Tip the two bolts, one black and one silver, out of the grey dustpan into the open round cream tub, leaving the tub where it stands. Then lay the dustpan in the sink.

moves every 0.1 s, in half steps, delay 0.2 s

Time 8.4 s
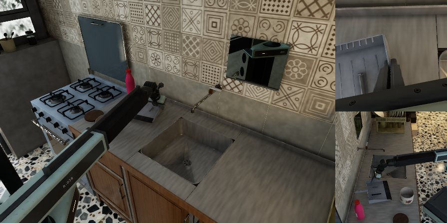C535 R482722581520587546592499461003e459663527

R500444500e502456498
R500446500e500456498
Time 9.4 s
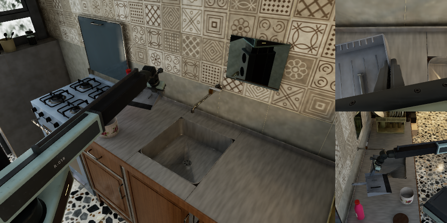C535 R482696581520586547592500461003e460638526

R500452500e503456504
R500460498e503458508
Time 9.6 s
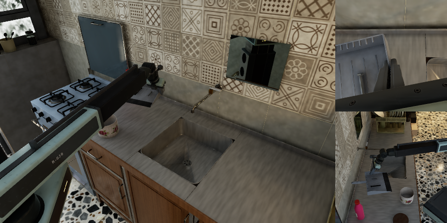C535 R482691581520586547592500461003e460633526

R500472498e503472506
hold
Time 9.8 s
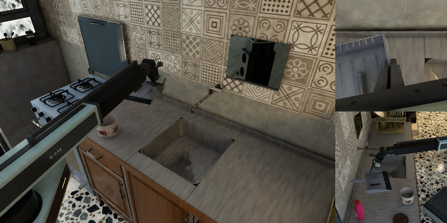C535 R482687581520587546592500461003e460628526

hold
hold
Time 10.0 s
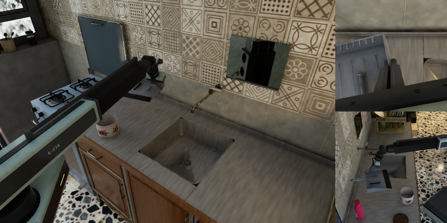C535 R482683581519587545592500461003e460625527

R498498498
hold
